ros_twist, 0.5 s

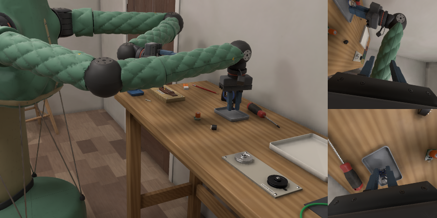R 950 51 839, 0 4 -100, -86 -51 -2, 21. L 745 -41 1008, 98 -22 -1, 2 2 100, 44. Camera 1084 -1211 1288, -29 89 -35, 95 32 3

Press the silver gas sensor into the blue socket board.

right_twist: {linear: {x: -0.001, y: -0.006, z: -0.002}, angular: {x: 0.00, y: 0.00, z: 0.00}}
right_gripper: {position: 0.000}
left_twist: {linear: {x: 0.001, y: -0.005, z: -0.002}, angular: {x: 0.00, y: 0.00, z: 0.00}}
left_gripper: {position: 0.044}
